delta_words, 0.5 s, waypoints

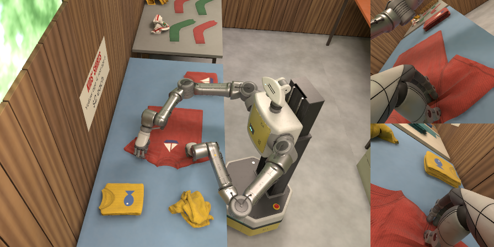R -172 1574 1171, 0 100 0, -40 0 -92, 17, tips 16 36 133, 25 68 134, 6 70 134, -11 71 131. L 113 1574 1154, -1 100 0, 28 0 -96, 18, tips 16 -35 133, 24 -67 134, 6 -70 134, -11 -71 131. Base. Camera 1590, 3 74 67, 100 -4 0

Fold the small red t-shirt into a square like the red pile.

R down 3 tipaway 0 open 17t499492502i501504502m500503502r500500500 L right 1 down 2 tipaway 0 open 18t499508502i501492501m501494501r500500500 B500500500
